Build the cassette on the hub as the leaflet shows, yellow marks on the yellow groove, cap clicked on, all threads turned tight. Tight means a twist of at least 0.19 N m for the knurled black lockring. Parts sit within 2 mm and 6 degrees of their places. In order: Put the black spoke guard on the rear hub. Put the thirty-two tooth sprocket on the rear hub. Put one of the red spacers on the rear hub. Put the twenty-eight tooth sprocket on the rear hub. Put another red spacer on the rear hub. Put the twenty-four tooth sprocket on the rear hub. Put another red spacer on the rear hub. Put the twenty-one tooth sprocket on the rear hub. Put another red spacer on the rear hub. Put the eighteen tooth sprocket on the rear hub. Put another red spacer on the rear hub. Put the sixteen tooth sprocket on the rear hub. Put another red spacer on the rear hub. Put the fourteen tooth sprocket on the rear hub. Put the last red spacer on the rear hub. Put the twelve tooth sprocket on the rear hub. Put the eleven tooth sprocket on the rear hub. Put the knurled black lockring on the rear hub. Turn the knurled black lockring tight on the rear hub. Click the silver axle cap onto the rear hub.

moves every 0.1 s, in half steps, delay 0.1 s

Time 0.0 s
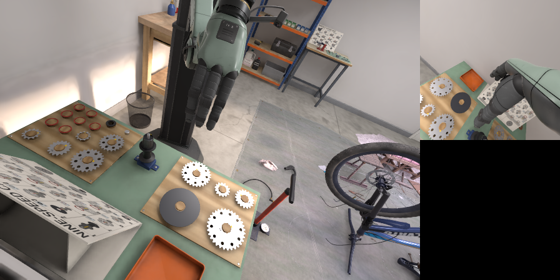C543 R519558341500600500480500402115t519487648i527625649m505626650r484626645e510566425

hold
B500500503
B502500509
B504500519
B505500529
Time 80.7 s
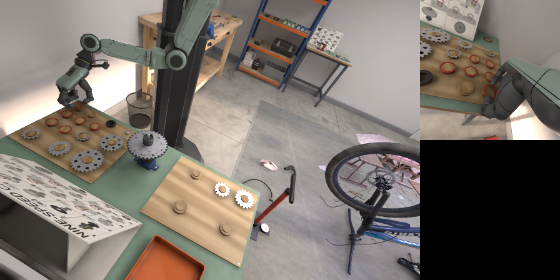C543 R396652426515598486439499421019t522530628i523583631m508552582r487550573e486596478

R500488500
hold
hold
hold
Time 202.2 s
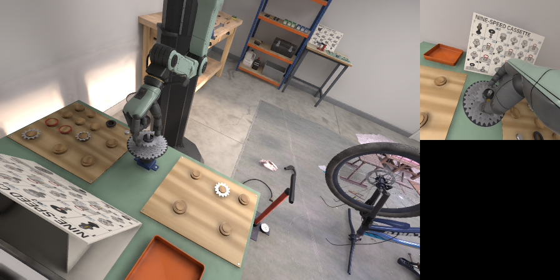C543 R480621368524595480438499422054t520508651i519609652m508552586r487549576e510599481

Rt500480497i501516496
Rt500489497r500500502
hold
hold
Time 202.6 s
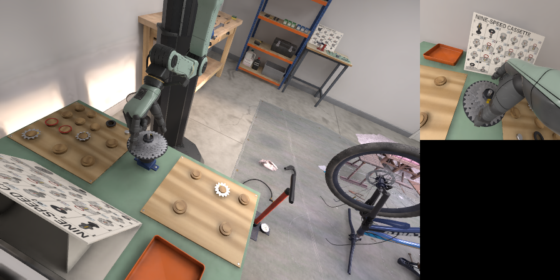C543 R480621368524595480438499422080t520488648i520620650m508552590r487548580e510599481

hold
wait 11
R491486504t500509502i500499500
R475474508t500512502i500495500
R446480514501498502500t500514501i500493499
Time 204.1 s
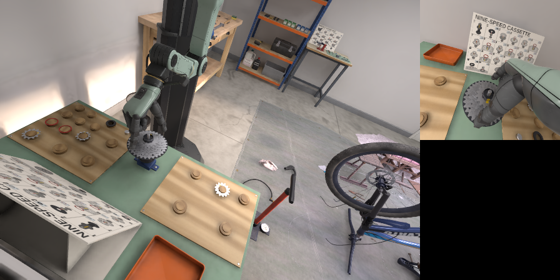C543 R479620368524595480438499422079t520488648i520619650m508552590r487549580e510599481

R421496522t500512500i500495499
R411512523501500502500t500510500
R410522525503502503500t500509499i500496499
R412530525503500505500t500509496i499493500
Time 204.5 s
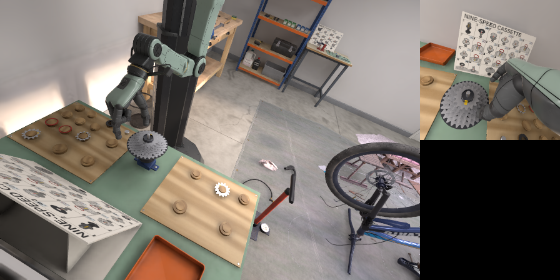C543 R462620373523595481439499421056t520506649i520609650m508552590r487549580e506599477

R413534523503500505500t500510488i499491495
R414538524t502511483i500490490
R414538524501500504500t502508484i502490485
R414538524503500505500i502491485
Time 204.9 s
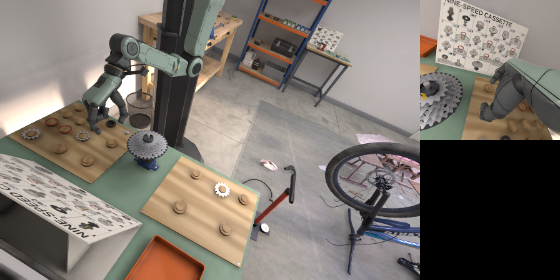C543 R442627379521596483439499421035t521520635i520596643m508552590r487549580e501598474

R417540523503502505500t500504496i501496492
R417538523503502505500t500503499i501496495
R416538524503500505500i500500501
R414538524t501507498i501493499m500500497r500500498
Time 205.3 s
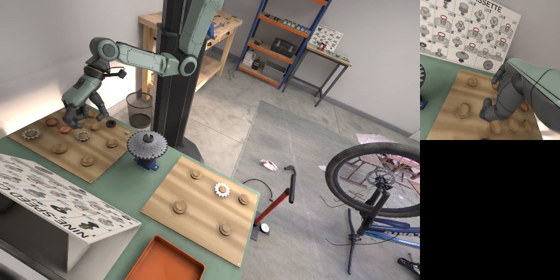C543 R423636384519597485439499421027t522525629i522589631m508552590r487549580e493596470

R417540523501502504500t500499500i500499499m499500500r500500501
R419540523503502505500t500502499i501497497m500500499r500500499
R428538521503500505500t500497501i500502499m500500502r500500501
R450536515501500504500
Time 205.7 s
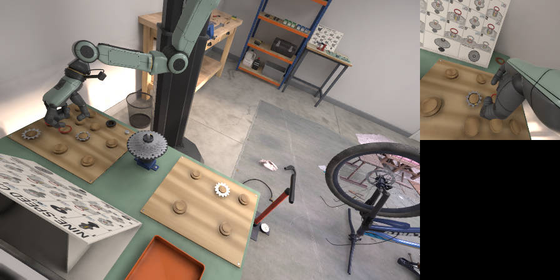C543 R407644388518597486439499421024t522527628i522586630m507552589r487548580e485594468

R473534507m500500501
R491522504
R498506501
hold
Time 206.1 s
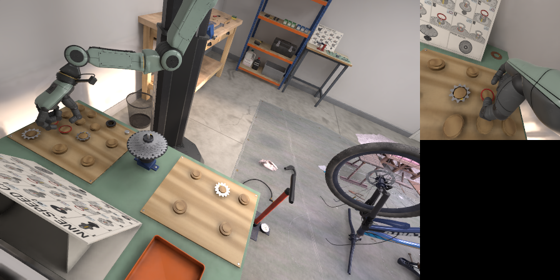C543 R399651390516598486439499421025t522526629i522587630m508552590r487549580e480593467

hold
R502514501
R502526501
R502526501499502502500
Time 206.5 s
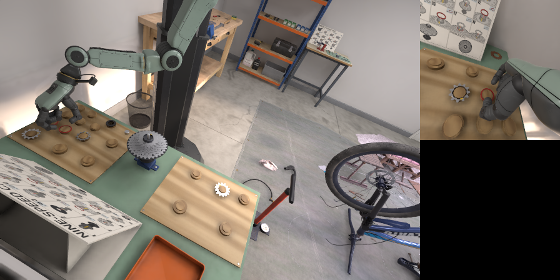C543 R399653391516598486439499421025t522525629i522587630m508552590r487549580e480593467

R500518500
hold
R500502500
hold
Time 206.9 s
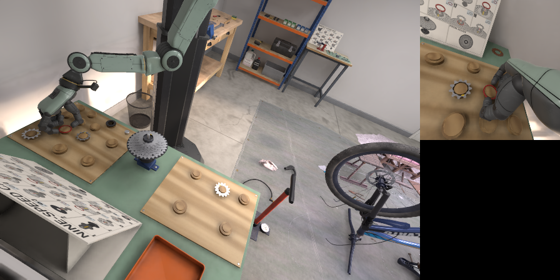C543 R399657391515598486438498421025t522525629i522587630m508552590r487549580e480593467

hold
Rt500502500i500499500
Rt500505500i500496500
hold
Rt500504500i501496500
Ri501496500
